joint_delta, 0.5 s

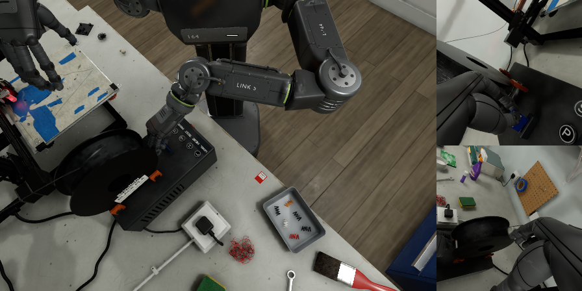R joints 2 138 36 108 124 -70 41, 417 -225 422, 0 0 -100, 100 0 0, 81, tips 13 -10 103, 18 89 104, 3 90 105, -11 90 102, -24 88 86. L joints 85 16 -81 114 47 -67 40, 459 -123 164, 32 -8 -95, -49 84 -23, 0, tips 15 -37 103, 18 -48 106, 2 -46 105, -10 -62 102, -23 -67 92. Torso joints 750. Camera 686 60 715, -36 -7 -93, -2 100 -7

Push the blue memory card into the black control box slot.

L486507503499502515503500t501494498i500507498m500502499r500500500l500500500
